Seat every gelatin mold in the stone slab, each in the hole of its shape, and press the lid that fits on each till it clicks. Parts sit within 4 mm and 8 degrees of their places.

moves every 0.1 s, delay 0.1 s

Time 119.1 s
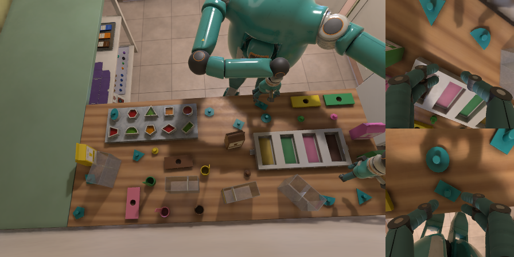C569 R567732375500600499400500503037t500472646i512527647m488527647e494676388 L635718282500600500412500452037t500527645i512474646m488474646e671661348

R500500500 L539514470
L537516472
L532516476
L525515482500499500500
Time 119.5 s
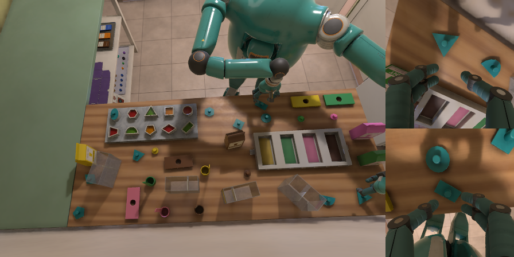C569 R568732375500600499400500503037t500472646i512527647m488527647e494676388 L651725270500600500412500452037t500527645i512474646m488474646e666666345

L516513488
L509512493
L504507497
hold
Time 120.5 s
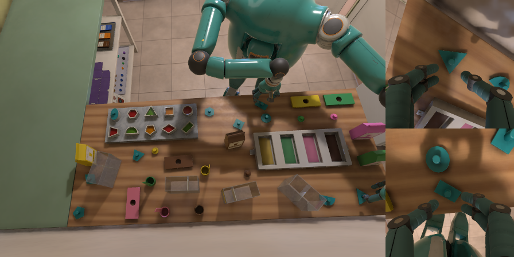C569 R567732375500600499400500503037t500472646i512527647m488527647e494676388 L658730266500600500413500451037t500527645i512474646m488474646e659670341

hold
R500500500
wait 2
R501505501t500505500i500495500m500495500 L500506498t500496500i500504500m500504500
R503511502501500500500 L499511496500501500500
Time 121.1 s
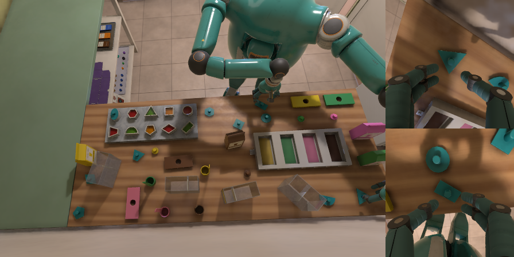C569 R567732375500600499400500503037t500472646i512527647m488527647e494676388 L657730265500600500413500451037t500527645i512474646m488474646e659670340

R503515502t500505500i500495500m500495500 L499516496t500496500i500504500m500504500
R502516501t500505500i500495500m500495500 L500517497t500496500i500504500m500504500
R501515500t500505500i500495500m500495500 L500516499t500496500i500504500m500504500
R501513500t500505500i500495500m500495500 L500513500t500496500i500504500m500504500
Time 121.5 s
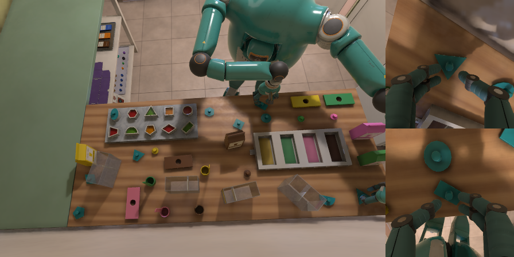C569 R568737376500600500400500503026t500478646i512521647m488522647e495680388 L657736264500600500412500452028t500523645i512478646m488478646e655674339

R500509500t500505500i500495500m500495500 L500509500t500496500i500504500m500504500
R500505500t500505500i500495500m500495500 L500505500t500496500i500504500m500504500
R500502500t500505500i500494500m500495500 L500502500t500496500i500504500m500504500
Rt500505500i500494500m500495500 Lt500496500i500504500m500504500
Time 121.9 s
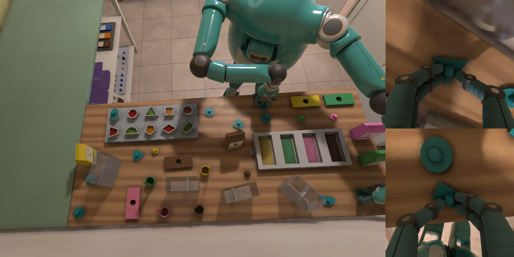C569 R569741376500600500400500503014t500484646i512515647m488516647e495682388 L657740264500600500412500452018t500518645i512482646m488483646e655676338

Rt500505500i500494500m500495500 Lt500496500i500504500m500504500
Rt500500499i500499499m500495500 Lt500496500i500504500m500504500
Rt500499499i500500499m500495500 Lt500496500i500505500m500504500
Rm500495500 Lt500501500i500499500m500504500
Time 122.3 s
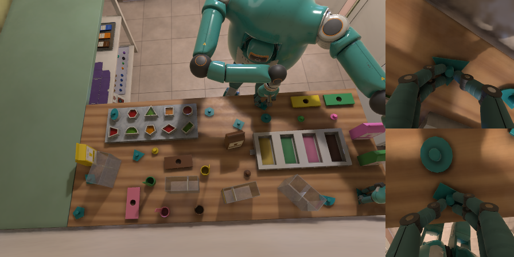C569 R569741376500600500400500503008t500487646i512513648m488510647e495682388 L657741264500600500412500452010t500514645i512486647m488487646e655676338

Rt500502499i500497499m500499499 Li500499500m500504500
Rt500506498i500494498m500498498 Lm500504501
Rt500507498m500498498 Lm500504500
Ri500494498 Lt500499500i500501500m500500499
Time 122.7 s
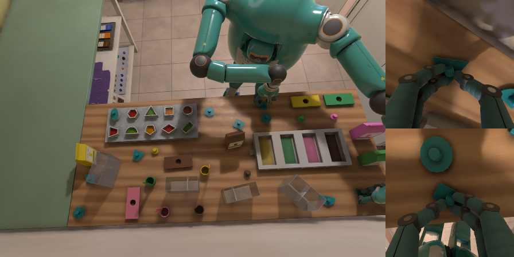C569 R569742376500600500400500503006t500487645i512513647m488507646e495682388 L657741264500600500412500452009t500515645i512485647m488492647e655676338

Lt500495499i500504499m500502499
Lt500494498i500506498m500502498
hold
Rt500504499 Li500506498m500502499
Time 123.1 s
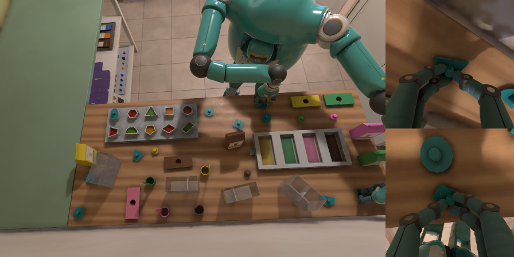C569 R569742376500600500400500503004t500488645i512513647m488505645e495682388 L657741264500600500412500452006t500513645i512486647m488494646e655676338

hold
L500499500
R500495500 L500495500
R499489500500499500500 L500489500
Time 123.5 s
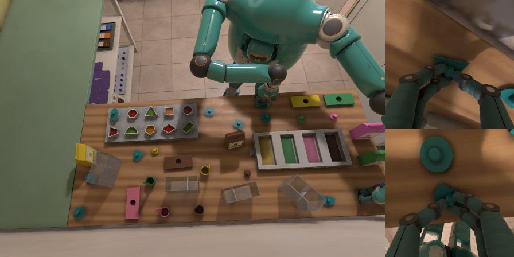C569 R569742376500600500400500503004t500488645i512513647m488505645e495682388 L657741264500600500412500452004t500512645i512486647m488496645e655676338

R498481500 L498482501
R497475500500497500500 L495477503
R492473501500492500500 L488474509500499500500
R486473501500488500500 L480473515
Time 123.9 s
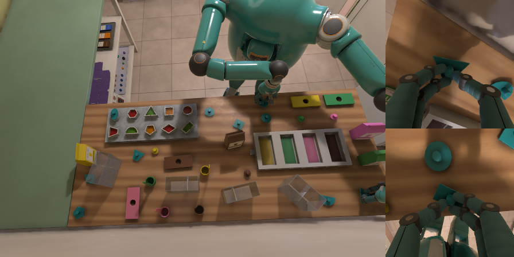C569 R568734376500600500400500500004t500488645i512513647m488505645e494678388 L656734264500600500412500452004t500512645i512486647m488496645e657672339

R481476502500485500500 L471473522500498500500
R478478502500483500500 L465475527500498500500e521479513
R475480502500482500500 L461478530500498500500
R473482502501482500500 L459482532500498500500
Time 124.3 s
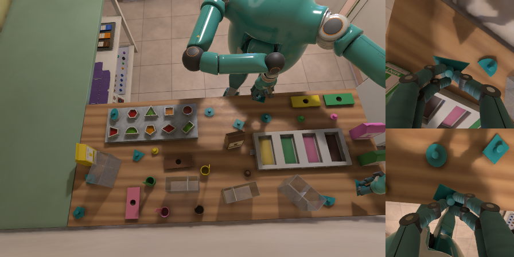C569 R560723376501600500402500479004t500488645i512513647m488505645e487672390 L645722273500600499414500450004t500512645i512486647m488496645e667664345

R471483502500482500500 L459485533500497500500
R469485502500482500500 L459488534501497501500
R469487502500482501500 L459490535501497501500
R470488502500482501500 L459491535501496500500
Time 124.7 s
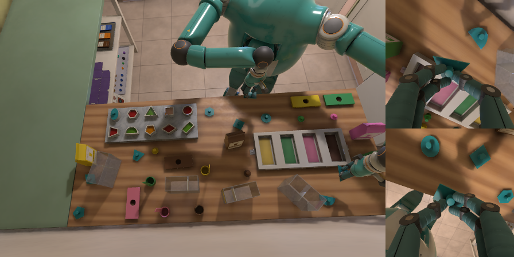C569 R548716377501600500411501454004t500488645i512513647m488505645e476668395 L627715287501600499416500446004t500512645i512486647m488496645e671659348

R471490502500483500500e477486518 L461492536500496500500
R472491501501484500500e478483519 L461492537500496501500
R476491501500486500500 L462492537500496501500
R481493501500488500500 L465492535501497500500
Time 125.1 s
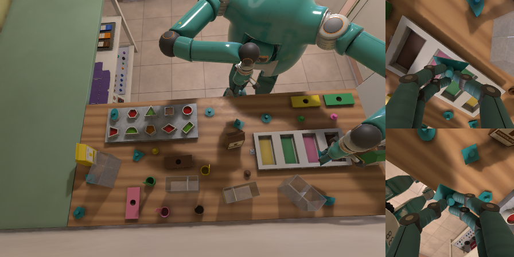C569 R535712377501600500426500433004t500488645i512513647m488505645e466663402 L610712302501600499419500442004t500512645i512486647m488496645e670658348

R487496501501492501500 L470494531501497500500
R491497500500495501500 L475495525
R496499500500497500500 L482497518500498501500
R498500500 L488498512e493497497
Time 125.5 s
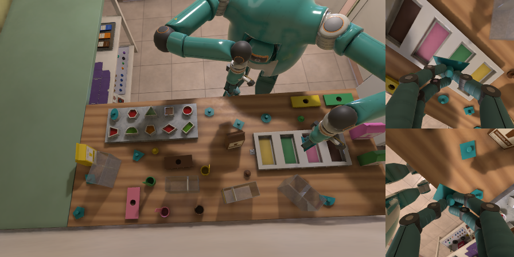C569 R529709377500600500435500424004t500488645i512513647m488505645e461662406 L596709315501600499421500438004t500512645i512486647m488496645e665658345

L494499506
L498499502501500500500
hold
hold
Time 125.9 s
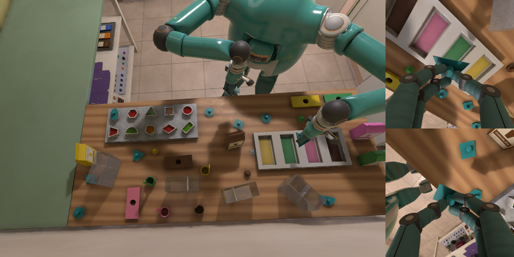C569 R528709377500600500436501423004t500488645i512513647m488505645e461662407 L593708319500600500422500437004t500512645i512486647m488496645e663657344

hold
B503497502
B508492506
L499500499 B514486511
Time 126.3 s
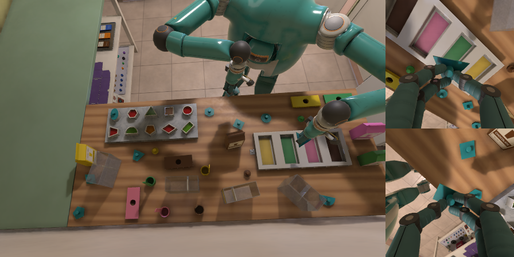C569 R528709377500600500436500423004t500488645i512513647m488505645e461662406 L593708319500600500422500437004t500512645i512486647m488496645e663657344

B519480515
B523475519
R499500500 B527472522
B530469524
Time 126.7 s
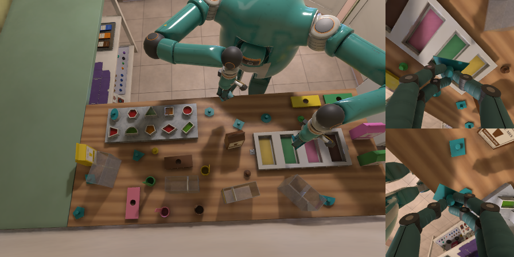C569 R520709371500600500440500420004t500488645i512513647m488505645e452662398 L587708316500600500425500433004t500512645i512486647m488496645e657657344

B533466526
B534465527
B535465527
B534466527
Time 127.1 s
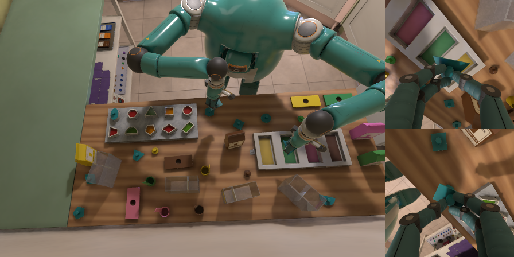C569 R507709360500600501447501415004t500488645i512513647m488505645e438662382 L578708310500600500431500428004t500512645i512486647m488496645e646657345

B532467526
B529469524
B526473521
B522477518
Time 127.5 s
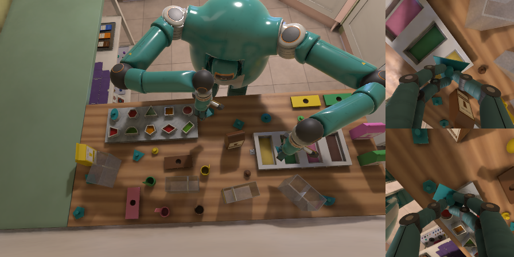C569 R495709349500600501453501412004t500488645i512513647m488505645e425662366 L570708305500600500436500423004t500512645i512486647m488496645e635657344

B518482514
B513487510
B507493505
hold
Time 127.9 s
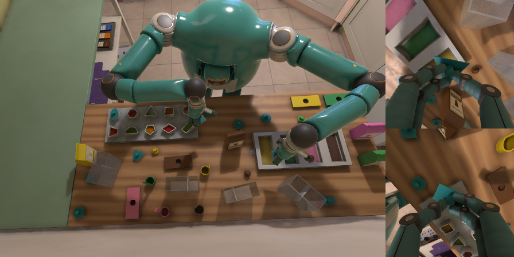C569 R490709342500600501457501410004t500488645i512513647m488505645e418662355 L566708301501600500440501420004t500512645i512486647m488496645e629657343

hold
hold
hold
hold
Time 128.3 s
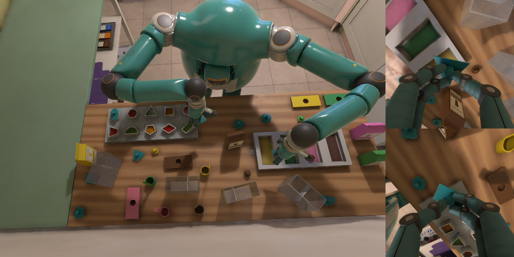C569 R490709343500600500457500410004t500488645i512513647m488505645e417662355 L567708301500600500440500420004t500512645i512486647m488496645e629657343

hold
hold
R495500500500501500500 L495499503500501500500
R488500498500503500500 L489497505500502500500
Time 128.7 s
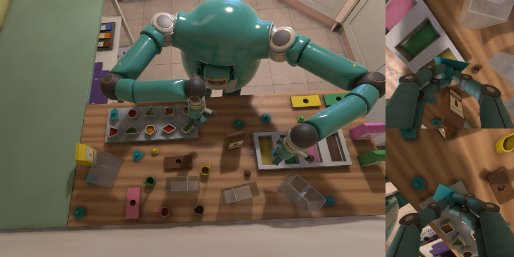C569 R490709342500600500457501410004t500488645i512513647m488505645e417662355 L567708301500600500439500420004t500512645i512486647m488496645e629657343

R479500497500506500500 L480495509500503500500
R470500496500508500500 L472493513500504500500
R461500495500510500500 L462492517500506500500
R454500494500512500500 L455490521500508500500
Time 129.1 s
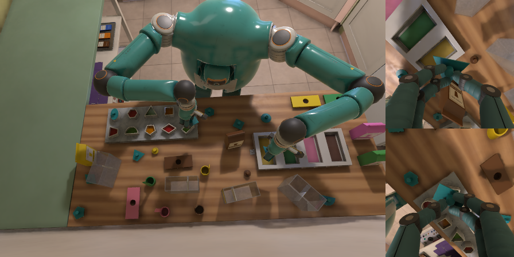C569 R480709341500600500448501414004t500488645i512513647m488505645e410663359 L557706306501600500435500424004t500512645i512486647m488496645e625657339

R448500494500513500500 L451490523500509500500
R446500494500514500500 L450491524500509501500
R446500493500514500500 L449493524501509501500e458496480
R446500493500514501500 L449495524501509500500
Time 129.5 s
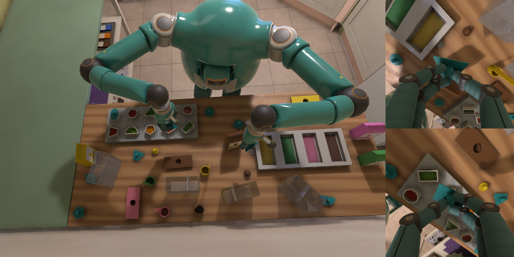C569 R457709337501600501432501427004t500488645i512513647m488505645e395663373 L535702315500600500426500433004t500512645i512486647m488496645e611657329

R445500493500514501500 L449498525500508500500
R445500493500515500500e483493533 L449500526500508501500
R446500493500515500500e487493529 L449502525500509501500
R446500493500514501500e490494525 L449504525500509501500
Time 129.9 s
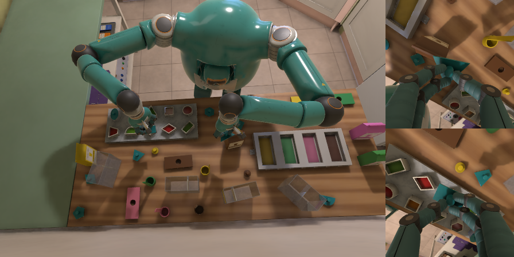C569 R434709333501600501418501443004t500488645i512513647m488505645e386661387 L513701326500600500418500443004t500512645i512486647m488496645e590656322

R446500493500514501500 L450507525501509500500
R446500493500514500500 L449508525501509500500
R447500493499514500500 L449508525500508501500t500497499i500507497
R450500494499513501500 L450509526500507501500
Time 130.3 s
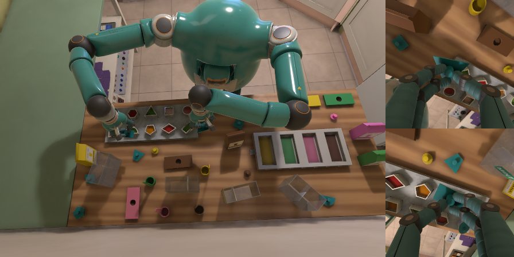C569 R411709330501600501408501461004t500488645i512513647m488505645e382659397 L491704336501600501411501455004t500512645i512486647m488496645e566657320

R457500495500511501500 L450509525500507501500
R465500495500509500500 L450509525500507501500
R474501496500507500500 L450510525500507501500
R483500498500505501500 L450510525500507501500
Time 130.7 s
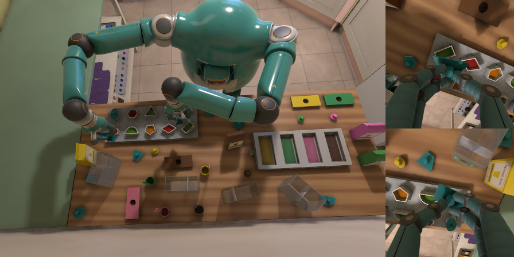C569 R393709327501600501403501476004t500488645i512513647m488505645e381659400 L469708346501600501407501464004t500512645i512487646m488496645e544658325

R492500499 L451511525500507501500
L451512525500507501500
L452513524500506501500
L454513523499506500500
